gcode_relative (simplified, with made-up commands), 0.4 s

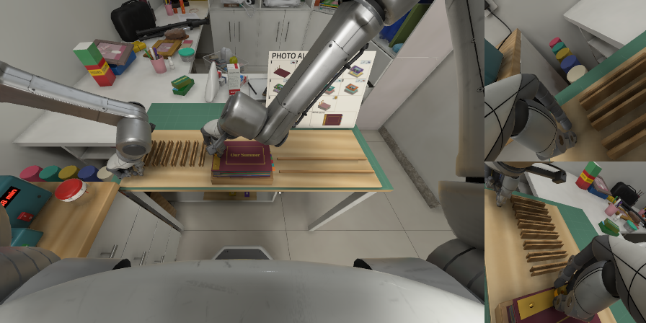R 462 85 113, 0 -1 -100, 73 68 0, 8, tips 16 38 134, 26 63 136, 6 61 135, -12 46 60. L 431 386 24, 0 0 -100, 0 -100 0, 0, tips 17 -41 133, 18 -62 134, 7 -47 79, -11 -44 69. Base. Head 0 55. Camera 127 0 536, 57 0 -82, 0 -100 0

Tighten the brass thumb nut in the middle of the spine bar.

T1 G91 G1 X0.0 Y0.0 Z1.6 A0.0 B0.0 C4.5 S11.6
T1 M100 (thumb) -0.4 -5.3 0.4
T1 M100 (index) 0.0 5.2 0.8
T1 M100 (middle) -0.1 4.6 1.2
T2 G91 G1 X0.0 Y0.0 Z0.0 A0.0 B0.0 C0.0 S3.1
